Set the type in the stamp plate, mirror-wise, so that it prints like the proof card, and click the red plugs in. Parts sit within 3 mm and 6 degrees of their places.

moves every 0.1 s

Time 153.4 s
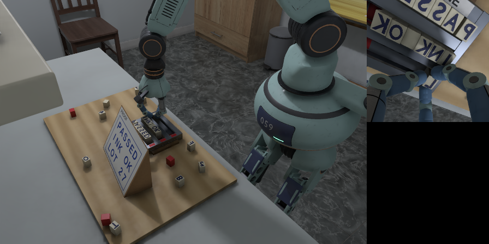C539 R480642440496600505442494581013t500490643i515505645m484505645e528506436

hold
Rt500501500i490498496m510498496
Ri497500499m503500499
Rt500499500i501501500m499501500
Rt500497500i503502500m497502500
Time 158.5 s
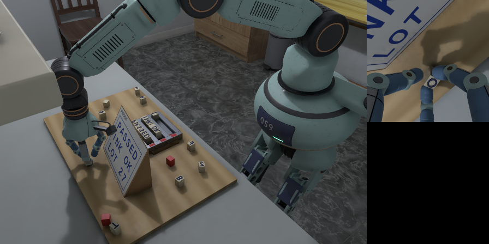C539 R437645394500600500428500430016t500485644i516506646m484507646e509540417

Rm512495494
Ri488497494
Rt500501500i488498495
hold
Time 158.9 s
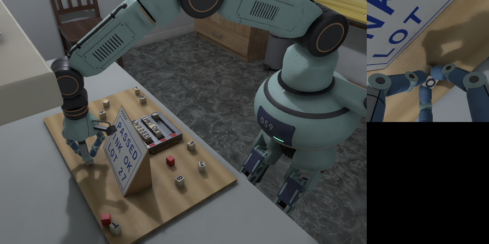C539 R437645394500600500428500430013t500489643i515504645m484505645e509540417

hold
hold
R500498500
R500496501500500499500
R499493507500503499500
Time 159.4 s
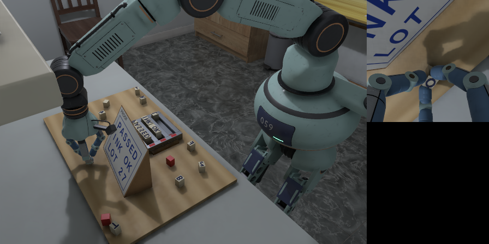C539 R437644395500600500428500430013t500489643i515504645m484505645e510540417

R497489516500507500500
R496488528500512500500
R496489539500517500500
R497490548501523501500
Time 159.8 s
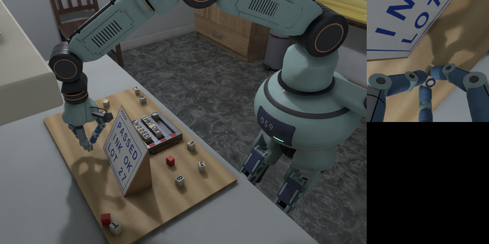C539 R435639406500600500417500444013t500489643i515504645m484505645e510536423

R500490554501528501500
R508490555501533501500
R517490552501538501500m512498495
R528490543500540501500
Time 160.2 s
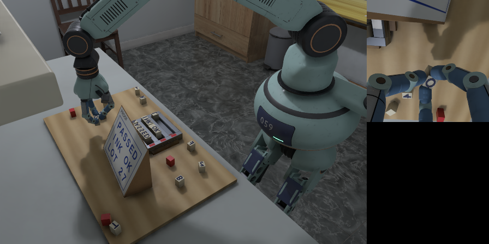C539 R438635430499600502400499491013t500489643i515504645m484505645e512526434

R539491535500542501500
R549492522501541502500
R555494510501538502500
R556496499500533501500
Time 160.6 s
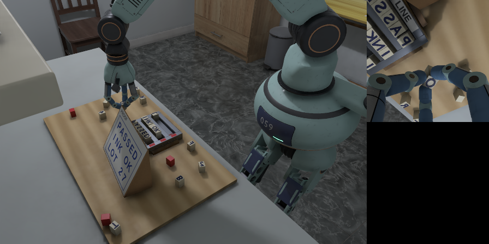C539 R458631441496600503413495550013t500489643i515504645m484505645e524510438

R554499493500529500500
R547503491500523500500t500501499
R539506490500518500500
R526511492500512500500
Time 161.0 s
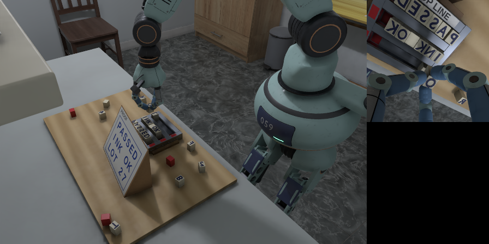C539 R479632437496600504437495577013t500489643i515504645m484505645e534501435

R515515495500507500500
R507514498
R502509499
R501505499
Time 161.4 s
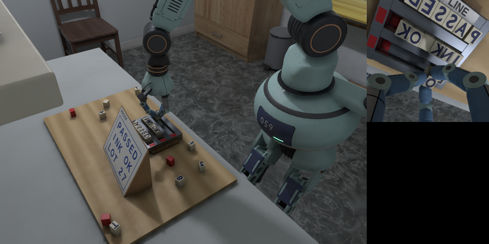C539 R483638436496600504442494581013t500489642i515504645m484505645e533502434

hold
hold
hold
R499500501500501500500
R498502501501503500500
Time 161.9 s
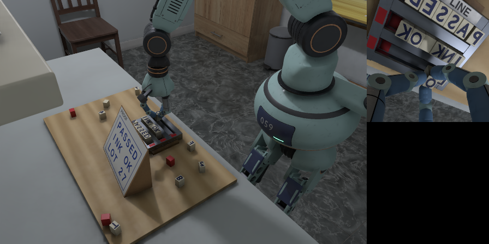C539 R483638436497600504442494582013t500489642i515504645m484505645e532503434

R498504501
R499504501
R499504501m512499495
R499504501
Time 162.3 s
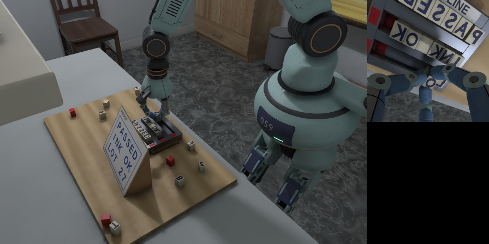C539 R483640437497600505444494583013t500489642i515504645m484505645e531504434

R499504502
R498504502
R498503501
R499502500
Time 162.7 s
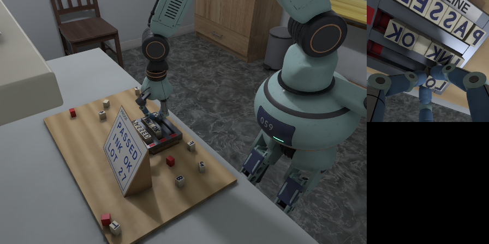C539 R482642437497600505444494583013t500489642i515504645m484505645e529505434

R500502500
hold
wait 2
Ri494499498m506500498
Rt500499500i499500500m501500500
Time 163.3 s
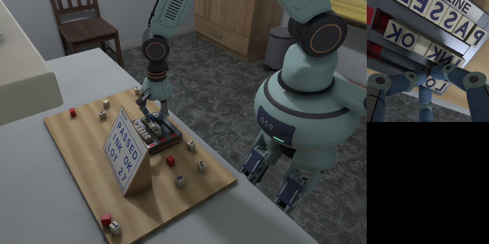C539 R482642437497600505444494583013t500489642i516504645m484505645e529505434

Rt500498500i502501500m498501500
Rt500496500i504502500m497502500
Rt500492501i506505500m495505500
Rt500490503i507508501m495507501
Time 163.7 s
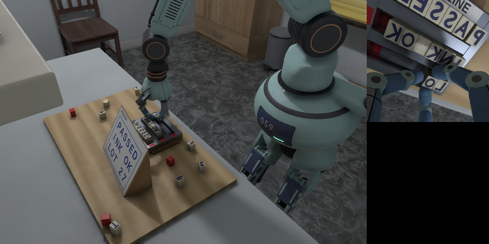C539 R482642437497600505444494583022t500483643i517506644m480508645e529505434

Rt500491503i508509502m497506501
Rt500494503i508509503
R499498500t500496502i509508503
R499494500t500498501i509506503
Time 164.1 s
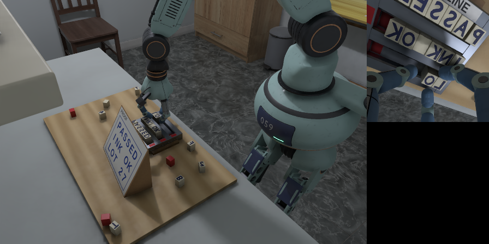C539 R482641437497600505444494583034t500475647i521515646m478512646e530505434

R502490497
R508487492i506502502
R518487484500499499500i501499501
R528491474500498499500i496496499
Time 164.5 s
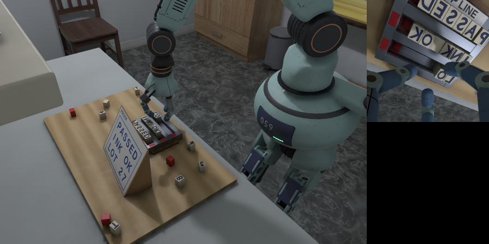C539 R488636432497600505443494582039t500475647i527517648m478512646e535501433

R535495464499498500500
R539497456499497499500i496497499
R540499451499497499500
R538500446499497499500
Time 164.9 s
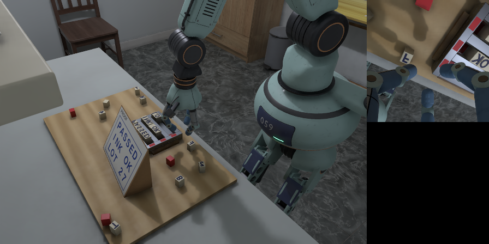C539 R505635413497600505440494580035t500475647i523513647m478512646e544496425

R532500442499496498500
R524501439498495498500
R514502436498495499500
R501503436498495499500
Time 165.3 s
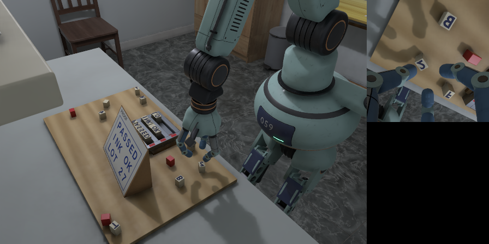C539 R514635386498600504434496575035t500475647i522513647m478512646e549497413

R487503438498495498500
R473503441498495498500
R462503446498496499500
R455503453499496500500
